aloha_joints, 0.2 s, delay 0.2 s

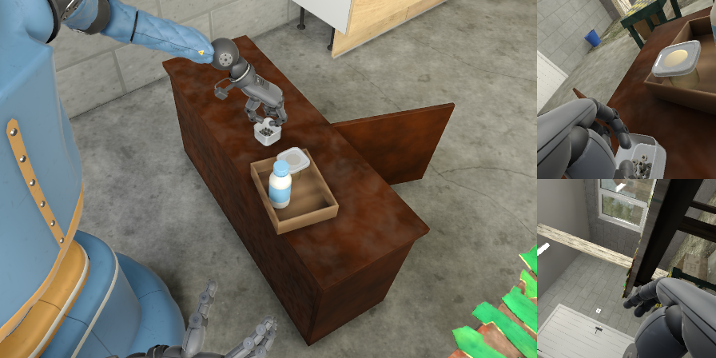R joints 26 17 -72 79 -126 -50 -114, 449 59 607, 25 90 36, 96 -27 0, 90, tips 16 -7 124, 28 100 125, 6 100 125, -17 100 121. L joints -24 40 26 85 -112 29 157, 325 611 447, -1 0 -100, -97 -22 1, 4, tips 17 -32 108, 25 -61 109, 6 -44 73, -13 -41 66. Torso joints 143. Camera 563 -185 1257, -17 60 -78, 96 29 1
[-0.421, 0.701, 0.456, 1.486, -1.949, 0.513, 2.732, 0.04, 0.017, -0.032, 0.108, 0.025, -0.061, 0.109, 0.006, -0.044, 0.073, -0.013, -0.041, 0.066, 0.449, 0.295, -1.249, 1.379, -2.206, -0.872, -1.991, 0.94, 0.016, -0.007, 0.124, 0.028, 0.100, 0.125, 0.006, 0.100, 0.125, -0.017, 0.100, 0.121, 0.143]

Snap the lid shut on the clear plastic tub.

[-0.449, 0.668, 0.556, 1.577, -2.001, 0.612, 2.770, 0.04, 0.017, -0.032, 0.108, 0.026, -0.061, 0.109, 0.006, -0.044, 0.075, -0.013, -0.040, 0.067, 0.450, 0.294, -1.249, 1.377, -2.206, -0.873, -1.989, 0.94, 0.017, -0.006, 0.124, 0.029, 0.099, 0.125, 0.006, 0.100, 0.125, -0.018, 0.100, 0.121, 0.143]
